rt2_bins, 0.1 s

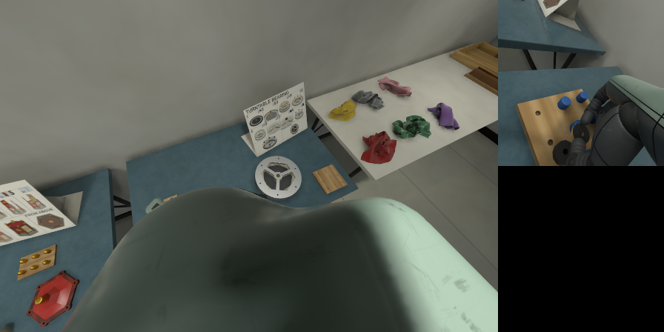R 427 262 833, 0 1 -100, 86 50 0, 13, tips 22 33 129, 23 77 131, 8 53 80, -13 49 71. Base. Camera 86 -30 1678, 41 -22 -89, -47 -88 0

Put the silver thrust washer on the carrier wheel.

0 135 110 129 128 128 120 255 128 128 128 128 128 128 128 128 127 128 128 128 128 128 128
